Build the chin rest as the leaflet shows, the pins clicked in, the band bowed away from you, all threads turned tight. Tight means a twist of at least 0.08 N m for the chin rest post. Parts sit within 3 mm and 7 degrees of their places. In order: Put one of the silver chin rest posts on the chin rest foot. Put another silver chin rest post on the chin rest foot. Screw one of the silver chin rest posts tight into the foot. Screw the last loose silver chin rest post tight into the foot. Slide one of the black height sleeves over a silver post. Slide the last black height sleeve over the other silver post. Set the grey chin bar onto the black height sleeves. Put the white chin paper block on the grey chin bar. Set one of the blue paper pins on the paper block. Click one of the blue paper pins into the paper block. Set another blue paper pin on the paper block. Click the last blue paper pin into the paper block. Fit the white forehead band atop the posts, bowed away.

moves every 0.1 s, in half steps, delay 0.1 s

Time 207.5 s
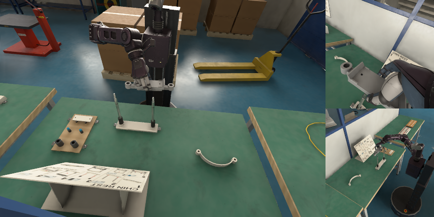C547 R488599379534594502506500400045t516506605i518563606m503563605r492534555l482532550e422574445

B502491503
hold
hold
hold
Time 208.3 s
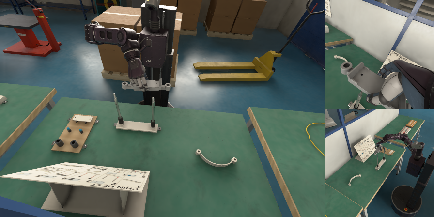C547 R485599379534594503507500400045t516506605i518563606m503563605r492534555l482532550e418574444

R417536515500514500500
R426536515502512501500
R455538509501508503500
R487536505
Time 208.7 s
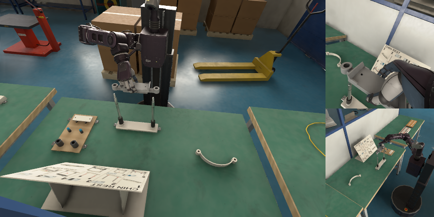C547 R471606381534594500499500400045t516506605i518563606m503563605r492534555l482532550e407578449

R502524501
hold
hold
hold
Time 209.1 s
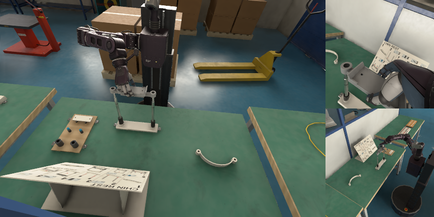C547 R469611381533594500497501400045t516506605i518563606m503563605r492534555l482532550e404580449

R503498504
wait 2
R504510502
R505522503
R505534503
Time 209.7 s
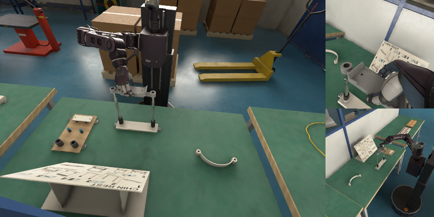C547 R469611381533594500497500400045t516506605i518563606m503563605r492534555l482532550e404581449

R504538502
R502544501
R502550501
R501564503e493526496
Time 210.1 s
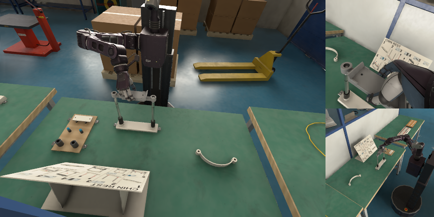C547 R469619381533594500497500400045t516506605i518563606m503563605r492534555l482532550e403584449

R503576504e493530496
R504584502e494536495
R502588501
R502590501
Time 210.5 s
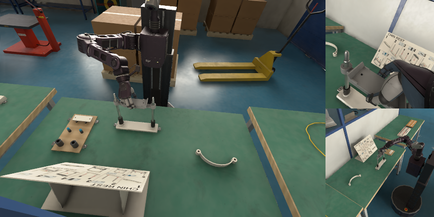C547 R469633381533594500497501400045t516506605i518563606m503563605r492534555l482532550e402590448

R501588503
R503580504
R501568503
R502552501
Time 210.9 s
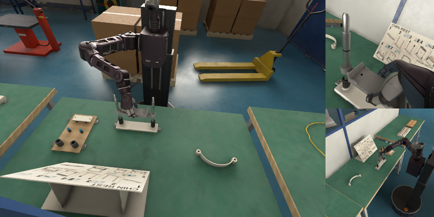C547 R469651381533594500497501400045t516506605i518563606m503563605r492534555l482532550e402600446

R502536501
R502518501
hold
hold
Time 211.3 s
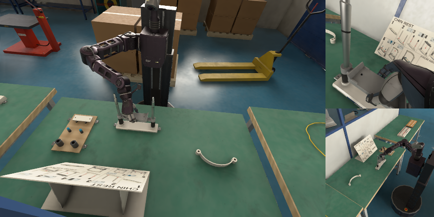C547 R469659381533594500497501400045t516506605i518563606m503563605r492534555l482532550e402605446

Rt500514499i500499500m500499500
Rt500505500m500499500
Rt500499500i500501500m500501500
R504500502t500496500i500502500m500502500
Rt500494500i500504500m500504500
Rt498487499i500516499m500517499
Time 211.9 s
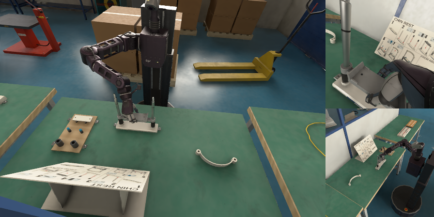C547 R469659381533594500497501400049t517504605i518566606m503565605r492534555l482532550e402605446

R502498501t497493500i501514500m501515500
Rt497499500
R502496501i501502500m501503500
R502482501m501500500
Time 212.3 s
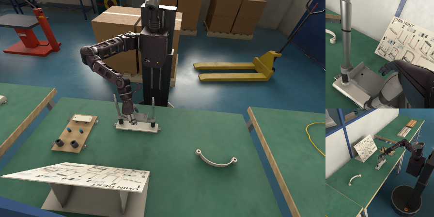C547 R469659381533594500497501400073t514495604i519581606m504580605r492534555l482532550e402605446

R502464501t499501500
R501452503
R501452503i501500500
R503468504
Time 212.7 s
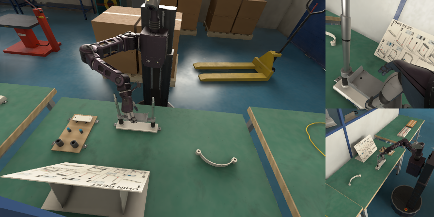C547 R469654381533594500497500400070t513498605i519580606m505581605r492534555l482532550e402602446

hold
hold
R502500501
hold
hold
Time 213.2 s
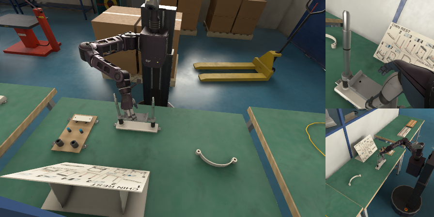C547 R469650382533594500497501400070t513498605i520580606m505581605r492534555l482532550e402599446

Rt500498500i498503500m500491499
Rt500495499i496506499m499470488
Rt500493499i494507498m500459468
Rt500494499i494506498m500469462
Rt500496499m501486473
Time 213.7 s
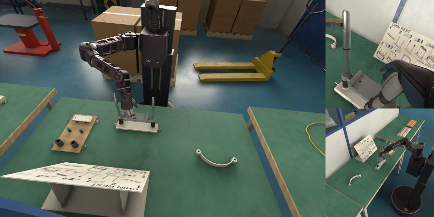C547 R469650382533594500497501400060t513492604i515587604m504544584r492534555l482532550e402600446

R502498501
Rm500499495
hold
hold
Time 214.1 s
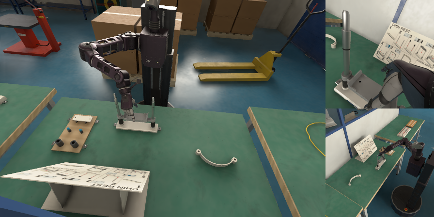C547 R469650381533594500497501400061t513490603i512590604m505537564r492534555l482532550e402599446

hold
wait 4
R516470468495504496500t500507500i500491500e520482487
R525440434490510493500t500513497i500483492
R513422415488516492500t500516491i500484489
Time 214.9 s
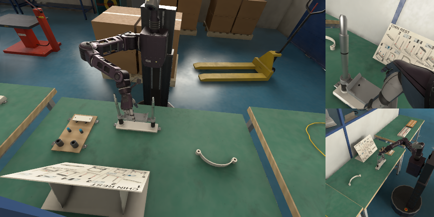C547 R471647378535594498496499400054t513493603i512583604m505537563r492534555l482532550e403599446

R483426421490520493500t500514489i500491491
R437442442494522495500t500511498i501493500m500500498r500500499l500501499
R403464466498522499500t500500497i500498497m500500499r500500501l500501500
R385486490501518503500t500503498i500498499r500500501
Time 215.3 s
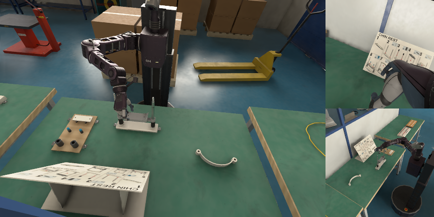C547 R464634363538592488483495402029t513511596i513568596m505537562r492534555l482533550e408594443

R382502505503514504500t501513495i502488495m500500498r500500499l500500499
R383516516504510506500t500498498i500501498m500500501r499500500l500499500
R386524524507508508500t500501498i500499498m500500501r500500499
R387530531508504511500t500493499i499508500r500500501
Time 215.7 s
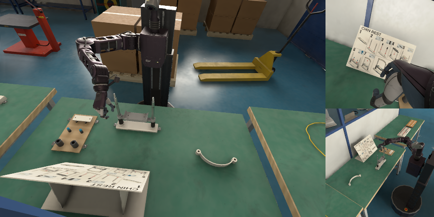C547 R441635364534593487474496404023t513514592i514563592m505537562r491534555l482533550e398595450

R389534535508502511500
R392540539507500512500t500497499e457510552
R398542541507500512500
R400548545506498514500
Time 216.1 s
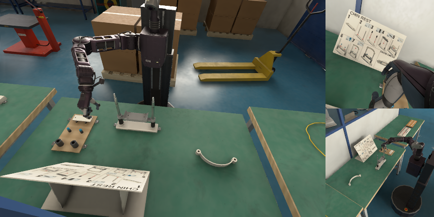C547 R419642371527596491473499404030t513510591i513569592m505537562r492534556l482532550e389598459

R405554549507494517500
R410558552506490519500
R419560552506488519500
R433562552504486520500
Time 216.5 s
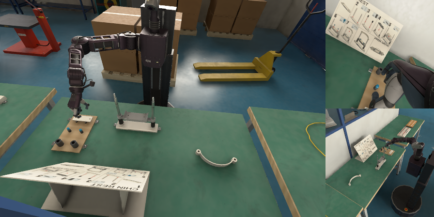C547 R400653381517599497477501403030t513510591i513569592m505537562r492534556l482532550e383601469

R442560550503484521500
R452558548501482521500
R459552542502484519500
R475534528501490512500
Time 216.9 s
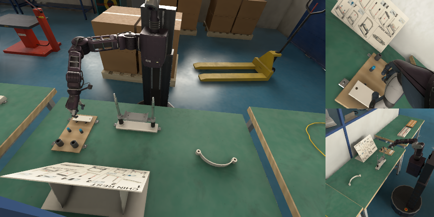C547 R388665390504600499488500401030t513510591i513569592m505537562r492534556l482532550e378606477

hold
hold
R504498500
hold
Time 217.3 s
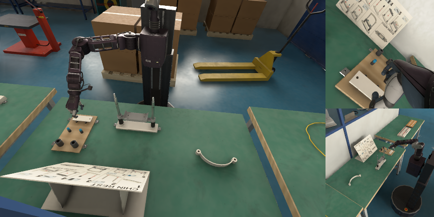C547 R385668392500600500491500400030t513510591i513569592m505537562r492534556l482532550e377607480

R504510502
R504528500500498500500
R504544500
R502548501
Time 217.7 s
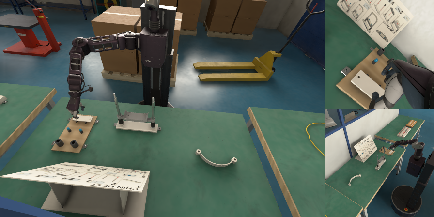C547 R386672392500600500492500400030t513510591i513569592m505537562r492534556l482532550e378608479

R502542501
R502534501e504504491
R504524502e504504493
R502510501
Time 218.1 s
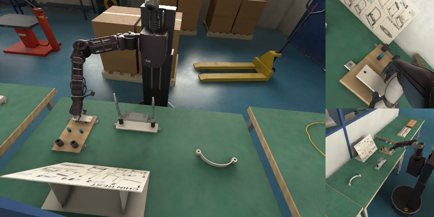C547 R386680392500600500492500400030t513510591i513569592m505537562r492534556l482532550e378611477

hold
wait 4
R500498500
hold
hold
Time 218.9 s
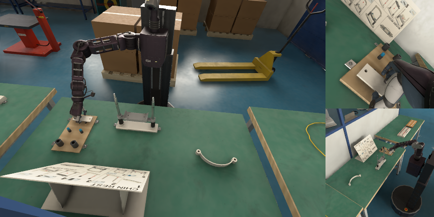C547 R386681392500600500492500400030t513510591i513569592m505537562r492534556l482532550e379611477

hold
R504498502t500505500i500496500
hold
Ri501495500
Rt501503500i501495500
Ri501495500
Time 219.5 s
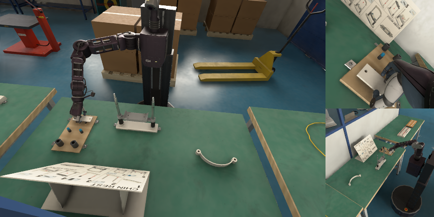C547 R386681392500600500492500400024t513514591i513565592m505537562r492534556l482532550e379611477

Rt500499500i500499500
Rt500501500i500497499m500500499r500500499
Rt499503499i500496498m500500497r500500497l501500498
Rt500503499
Rt500505499i500495499m501500497
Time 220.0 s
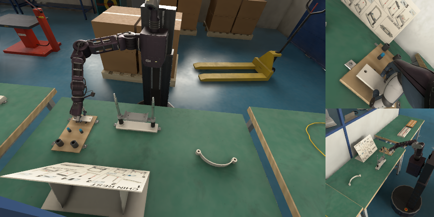C547 R386681392500600500492500400022t513514591i514562591m505537561r492534555l482532550e379611477

Ri501495499m501500497r500500498l500500498
Ri501494499r500500498
Rm500500497r500500498l501500498
R502498501
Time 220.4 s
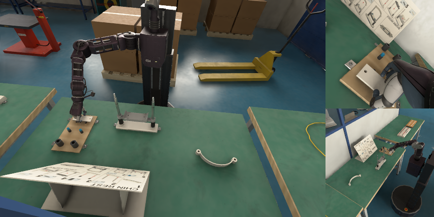C547 R386680392500600500492500400022t513515591i514562591m506537557r492533552l482532547e379611477

R502492501t500505499m500500497r500500498l501501498
R502484501
R502472501
R502462501m500501498r500501498l500500499
